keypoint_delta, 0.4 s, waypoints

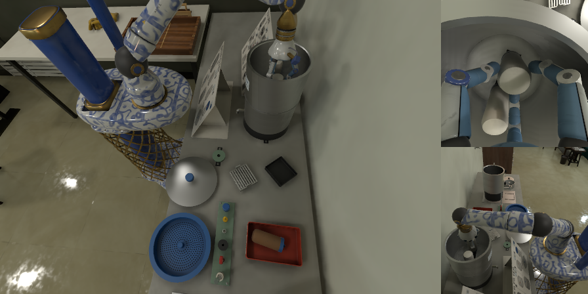R 178 545 590, -2 98 -19, -97 3 24, 47, tips 0 -33 147, 29 15 147, -26 14 144. Camera 1593, -6 87 48, 100 7 0

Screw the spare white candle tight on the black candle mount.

R501502502508508534488489453t500495500i505504499m493505501
